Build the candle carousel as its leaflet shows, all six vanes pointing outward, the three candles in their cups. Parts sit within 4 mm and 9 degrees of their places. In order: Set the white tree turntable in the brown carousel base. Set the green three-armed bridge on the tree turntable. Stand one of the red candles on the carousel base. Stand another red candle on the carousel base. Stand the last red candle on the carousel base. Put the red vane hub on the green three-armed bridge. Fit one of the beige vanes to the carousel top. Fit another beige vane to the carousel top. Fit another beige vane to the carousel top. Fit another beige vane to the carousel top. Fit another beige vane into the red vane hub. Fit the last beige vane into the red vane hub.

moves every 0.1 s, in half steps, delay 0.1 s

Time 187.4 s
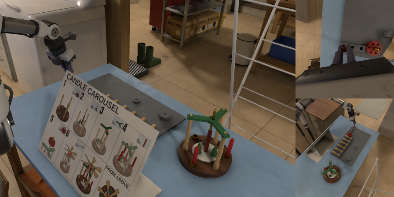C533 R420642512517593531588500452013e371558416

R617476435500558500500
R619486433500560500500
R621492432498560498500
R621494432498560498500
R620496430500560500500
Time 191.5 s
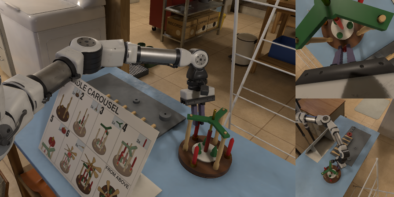C533 R549650434512594467405501467013e454584429

R500510500
R500508500
R500508500
R500508500
R500506500
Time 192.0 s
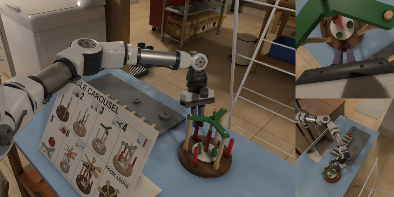C533 R549651434512594467405501467013e455585428

hold
R500500500
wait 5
R500500500500500500516
hold
hold
hold
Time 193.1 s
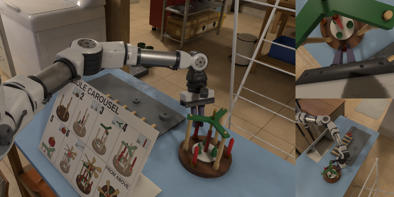C533 R549651434512594467405501467013e454585429

hold
hold
hold
hold
R500476500
R496452501500498500500
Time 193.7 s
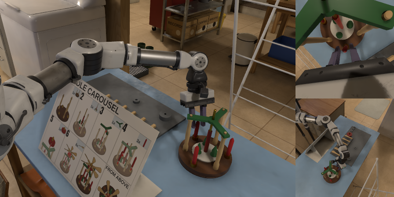C533 R549650434512594467405501467029e454584429

R480436510500484500500
R456440523500468500503
R430462539498450500500
R414488546498436500500
R406504552500430500500
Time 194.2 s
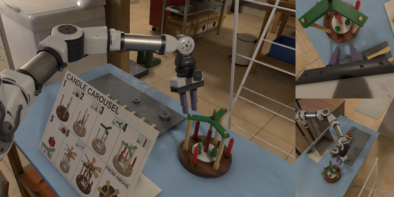C533 R535638441522594473422501438029e435575433

R406506552500430500505
R406508552498432500500
R405510552498432500506e395462487
R405512552500430500500
R403512553500430500500
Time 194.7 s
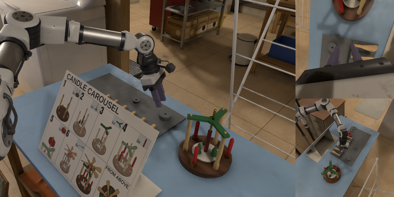C533 R511641455534594492474501403035e406566432

R403512553500430500500
R401512555500430500500
R401512553500432500500e437474472
R401514553500432500504e438492474
R401514553500430500500e440508478
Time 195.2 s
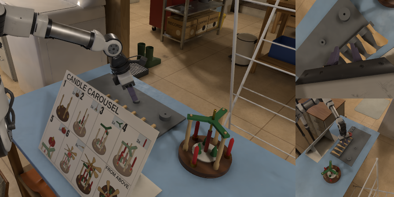C533 R487643468534593511530501405035e391558426

R401514553500430500505e450502477
R402514551500432500500e455502479
R400514551500432500500e460508482
R404516548500434500500e468506484
R407516546500436500500
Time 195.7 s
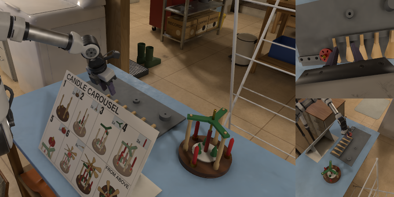C533 R459648483520593530584500445040e376560419

R413516542500442500500
R418518539500446500503
R433520530500456502500
R451520522500466502500
R474512513500482500500
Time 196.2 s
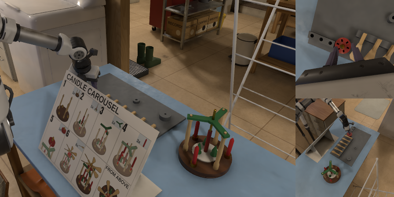C533 R440653492505593536599500486042e373560418

R491504504500494500500
hold
hold
hold
hold
R502514500
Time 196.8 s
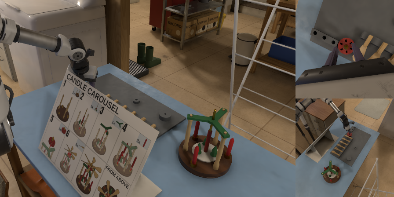C533 R439653493504593536599500489043e373560418

R502528498
R502540498
R500542500
R500538500
R500528500
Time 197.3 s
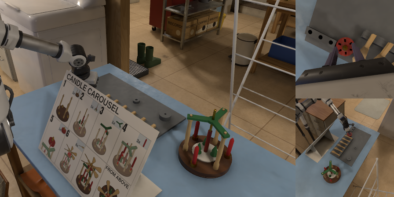C533 R439661492504593536599500489043e374565420

R500516500
hold
hold
R500500500500500500460
R500500500500500500460
R500500500500500500460
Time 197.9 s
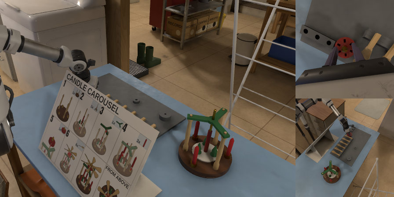C533 R439664492504593536599500489043e374567420

hold
R502500500500500500466
hold
R500500500
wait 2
R500484500
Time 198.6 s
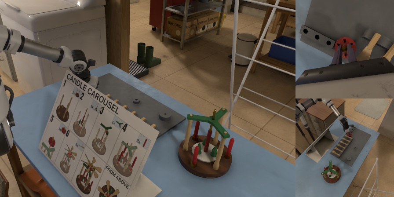C533 R439664492504593536599500489017e374567420

R500464500
R505440497500502500500
R514424489500504500500
R539414474500510500500e493472487
R569412457500516500500e493494493
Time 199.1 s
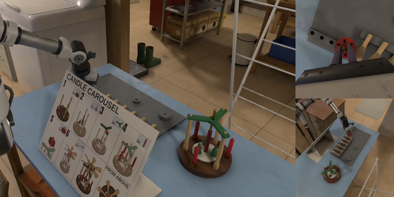C533 R441651491505593536599500487017e373559417

R591422445498522500500e505500503
R600434439498524500500e520494510
R605444436500524500500e526506519
R607450433500526500500e537504523
R609454433500526500500
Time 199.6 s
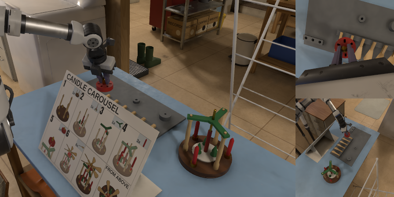C533 R466632475512593534595500467017e378559420

R610458430500526500500
R612462430500526500500e561496526
R612464430500528498500e568520533
R610468430500528498500e572516530
R609468433500526500500e580498522
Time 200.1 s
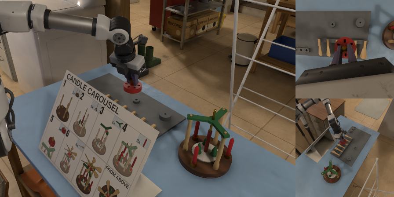C533 R495622457520593530584500445017e395559428

R607470433500526500500
R605470434500526500500
R599472437500524498500
R595474438500524498500
R594476440500522500500
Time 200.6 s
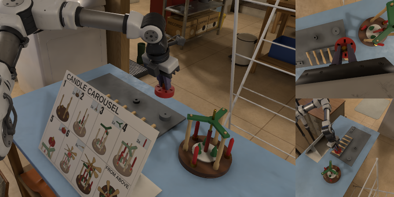C533 R519615441525593525571500429017e414557430

R590478443500522500500
R586482444500520498500
R581486447500520498500
R577490449500520500500
R570494455500518500500
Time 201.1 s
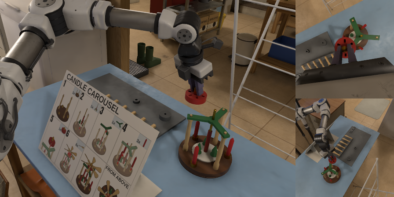C533 R544609424530593519554500416017e439556428

R554508466500512498500
R536518478500508498500
R518516488
hold
hold
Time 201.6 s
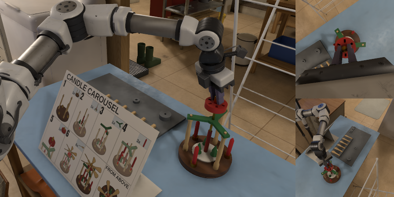C533 R555612418532593516547500412017e447559427

hold
R500500500
R500504500502502500500
R500508500
R500510500
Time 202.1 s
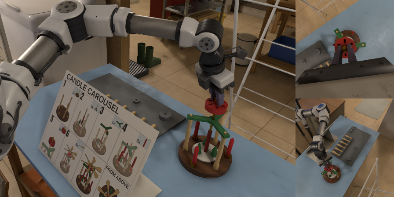C533 R555612417532593517546500411017e447559427

R500512500
R500512500
R500510500
R500510500
R500512500
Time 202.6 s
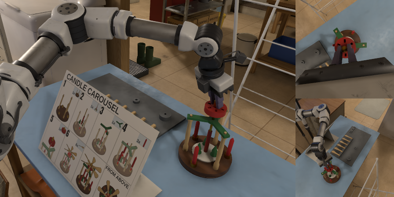C533 R555616417532593517546500411017e447560427

R500512500
R500510500
R500510500
R500510500
R500510498
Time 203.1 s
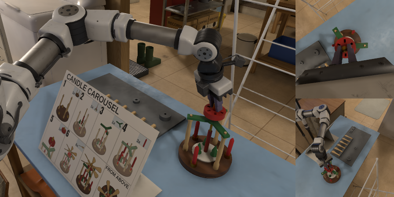C533 R555619418532593517546500411017e447561427

R500510498
R500508500
R500500500
R500500502
hold
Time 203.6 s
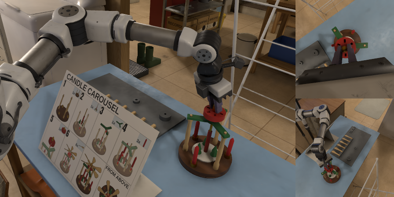C533 R555619417532593517546500411017e447561428

hold
hold
hold
R500500500500500500526
hold
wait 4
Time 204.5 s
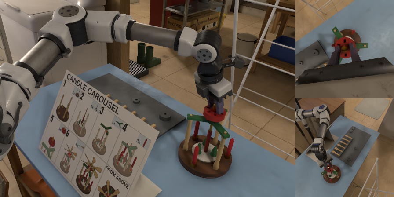C533 R555619417532593517546500411042e447562428

hold
hold
R500478500
R495458503500498500497
R469456517498494502500
R439476531498490502500
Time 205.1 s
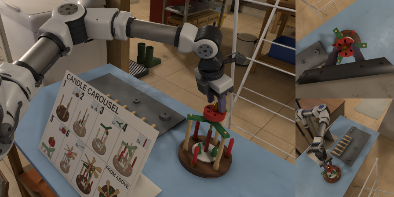C533 R554613418532593517547500412043e445558427

R419516541496486503500
R410552547497482505495
R410574547497482507500
R411580545497484505500
R417580542497484505500
